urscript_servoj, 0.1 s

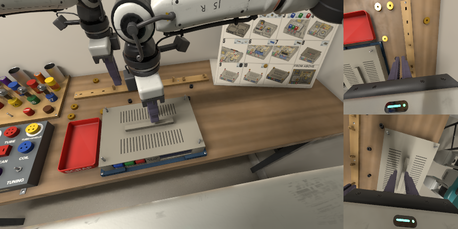R joints 106 13 -102 99 -76 80 -14, 400 -1 106, 0 0 -100, -99 -13 0, 26. L joints 107 13 -119 62 -63 77 -46, 575 111 96, 0 0 -100, 100 3 0, 8. Torso joints 325. Base. Head -10 55. Camera 141 -12 463, 56 -10 -82, -17 -99 0
servoj([1.8561, 0.2291, -1.7766, 1.7346, -1.3201, 1.3963, -0.2448]) # right
rq_move(202) # right
servoj([1.8735, 0.2288, -2.0709, 1.0896, -1.1010, 1.3518, -0.8110]) # left
rq_move(240) # left
set_torso([0.325])
set_base([0.000, 0.000, 0.0000])
set_head([-0.1729, 0.9611])

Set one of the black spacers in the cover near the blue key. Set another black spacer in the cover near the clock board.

servoj([1.8397, 0.2914, -1.7668, 1.7072, -1.3257, 1.4263, -0.4844]) # right
rq_move(194) # right
servoj([1.8742, 0.2299, -2.0710, 1.0914, -1.1012, 1.3518, -0.8105]) # left
rq_move(237) # left
